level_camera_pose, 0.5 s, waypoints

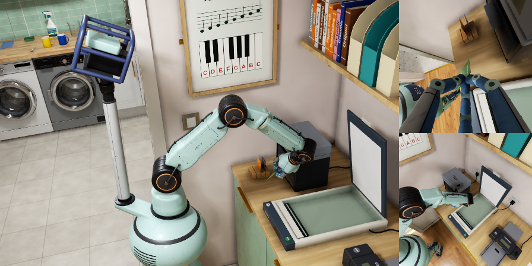R 266 1123 1492, -34 77 53, 67 60 -44, 0, tips 0 -8 147, 6 4 146, -6 4 146. Camera 1303, -4 51 86, 100 8 0
R566781623466577553567560456000t500500500i500500500m500500500

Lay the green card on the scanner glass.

R579793601474556578525583449000t500510495i493492494m507492494
